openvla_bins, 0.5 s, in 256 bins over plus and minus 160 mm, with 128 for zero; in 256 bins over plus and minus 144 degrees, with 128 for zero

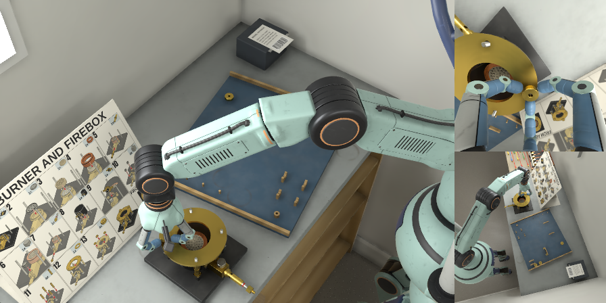R -137 192 1298, 0 62 78, -96 -20 17, 27, tips 0 -22 132, 19 11 133, -19 11 133. Base. Camera 1229, 0 -62 -78

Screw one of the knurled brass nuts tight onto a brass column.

128 128 128 128 93 84 49 128 128 128 128 128 128 128 128 128 128 128 128
